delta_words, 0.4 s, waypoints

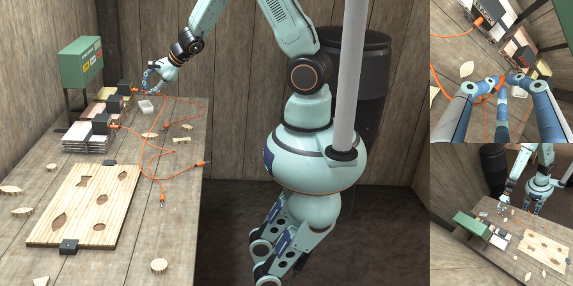R -222 532 1411, -61 78 13, -15 -27 95, 14, tips 0 -13 149, 16 9 146, -12 9 150. Base. Camera 1529, 2 47 88, 100 -3 0

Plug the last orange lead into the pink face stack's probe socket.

R left 28 down 66 away 64 tipaway 2 ccw 7 tipleft 5 close 14t500504498i499500501m506493496 B500500500
